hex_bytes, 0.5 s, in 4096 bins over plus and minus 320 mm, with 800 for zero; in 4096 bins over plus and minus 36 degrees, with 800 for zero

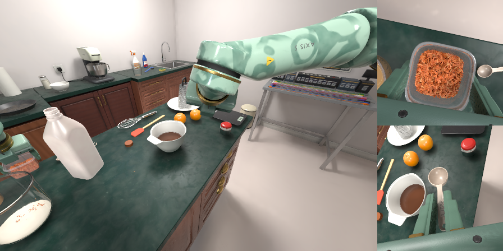R 57 191 372, 5 69 72, 97 13 -19, 12. L -626 403 338, -29 93 23, 63 1 78, 76. Base. Head -19 34. Camera 531, 0 56 83, 100 0 0

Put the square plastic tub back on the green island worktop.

800800800800800800EB77B28118E27FB7FC80C52B800800800800800
